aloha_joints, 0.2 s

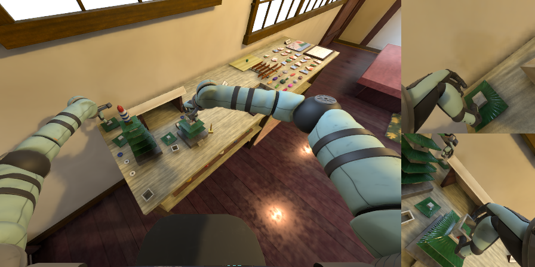R joints 85 30 -77 81 78 -59 52, 568 48 145, -1 0 -100, 76 65 0, 24, tips 13 15 90, 13 65 91, 5 38 53. L joints 51 53 -36 49 56 -61 73, 640 518 53, 8 -8 -99, -70 -71 0, 26, tips 13 -13 90, 13 -66 92, 5 -36 62. Torso joints 239. Base. Head 0 46. Camera 142 2 595, 60 0 -80, 0 -100 0
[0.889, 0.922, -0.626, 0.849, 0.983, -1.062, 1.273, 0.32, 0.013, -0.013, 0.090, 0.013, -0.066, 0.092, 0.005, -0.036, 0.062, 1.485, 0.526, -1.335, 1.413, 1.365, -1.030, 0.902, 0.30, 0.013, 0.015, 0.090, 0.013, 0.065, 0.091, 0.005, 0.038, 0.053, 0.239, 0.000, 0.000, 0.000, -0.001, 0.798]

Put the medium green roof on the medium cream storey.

[0.892, 0.919, -0.627, 0.843, 0.983, -1.060, 1.270, 0.33, 0.012, -0.013, 0.090, 0.013, -0.066, 0.092, 0.005, -0.036, 0.062, 1.483, 0.525, -1.336, 1.411, 1.363, -1.028, 0.900, 0.11, 0.014, 0.023, 0.088, 0.014, 0.057, 0.089, 0.005, 0.038, 0.053, 0.239, 0.000, 0.000, 0.000, -0.001, 0.799]
